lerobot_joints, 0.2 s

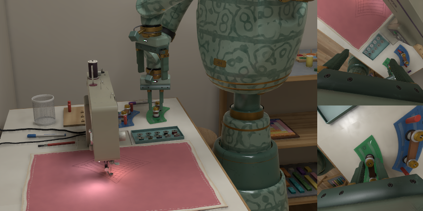R joints -3 40 -34 124 64 -114 34, 248 -235 48, -1 -1 -100, 76 -65 0, 29. L joints 107 0 -116 90 -97 76 -117, 409 -43 252, 0 0 -100, 0 -100 0, 110. Torso joints 401. Base. Camera 1397 1222 696, -59 -74 -33, -78 63 -2
{"right_j1.pos": -3.2, "right_j2.pos": 40.3, "right_j3.pos": -34.3, "right_j4.pos": 124.2, "right_j5.pos": 64.4, "right_j6.pos": -113.6, "right_j7.pos": 33.7, "right_grip.pos": 27, "left_j1.pos": 107.1, "left_j2.pos": 0.0, "left_j3.pos": -116.0, "left_j4.pos": 90.3, "left_j5.pos": -97.3, "left_j6.pos": 76.3, "left_j7.pos": -117.4, "left_grip.pos": 100, "t1.pos": 400.6, "forward.pos": 0.0, "left.pos": 0.0, "turn_left.pos": 0.0}

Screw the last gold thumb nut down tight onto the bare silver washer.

{"right_j1.pos": 0.6, "right_j2.pos": 44.4, "right_j3.pos": -39.6, "right_j4.pos": 124.4, "right_j5.pos": 65.3, "right_j6.pos": -109.7, "right_j7.pos": 6.6, "right_grip.pos": 27, "left_j1.pos": 107.2, "left_j2.pos": 0.1, "left_j3.pos": -116.0, "left_j4.pos": 90.3, "left_j5.pos": -97.2, "left_j6.pos": 76.4, "left_j7.pos": -117.5, "left_grip.pos": 100, "t1.pos": 399.7, "forward.pos": 0.0, "left.pos": -0.1, "turn_left.pos": 0.0}
